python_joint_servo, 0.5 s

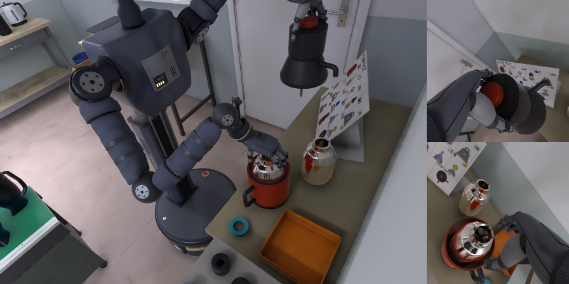R joints 39 15 -48 111 24 -90 30, 506 1 232, 0 0 -100, 89 46 0, 80, tips 15 0 125, 21 95 126, 4 95 125, -12 95 122, -28 96 106. L joints 148 47 -130 111 94 -104 117, 470 325 505, 0 0 -100, -33 -94 0, 96, tips 15 8 123, 21 -114 118, 4 -112 123, -13 -108 121, -29 -106 101. Torso joints 740. Camera 785 -454 860, -53 48 -70, 77 61 -17
right.servo_j([0.680, 0.262, -0.832, 1.933, 0.422, -1.572, 0.518])
right.gripper.move(0.080)
right.move_thumb(0.015, 0.000, 0.125)
right.move_index(0.021, 0.095, 0.126)
right.move_middle(0.004, 0.095, 0.125)
right.move_ring(-0.012, 0.095, 0.122)
right.move_little(-0.028, 0.096, 0.106)
left.servo_j([2.580, 0.820, -2.260, 1.945, 1.634, -1.807, 2.050])
left.gripper.move(0.096)
left.move_thumb(0.015, 0.008, 0.123)
left.move_index(0.021, -0.114, 0.118)
left.move_middle(0.004, -0.112, 0.123)
left.move_ring(-0.013, -0.108, 0.121)
left.move_little(-0.029, -0.106, 0.101)
torso.move(0.740)

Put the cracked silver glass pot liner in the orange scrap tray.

right.servo_j([0.757, 0.209, -0.900, 1.911, 0.460, -1.592, 0.546])
right.gripper.move(0.079)
right.move_little(-0.028, 0.097, 0.106)
left.servo_j([2.582, 0.820, -2.259, 1.944, 1.636, -1.809, 2.050])
left.gripper.move(0.091)
left.move_thumb(0.015, -0.042, 0.121)
left.move_index(0.019, -0.085, 0.124)
left.move_middle(0.005, -0.085, 0.126)
left.move_ring(-0.012, -0.105, 0.122)
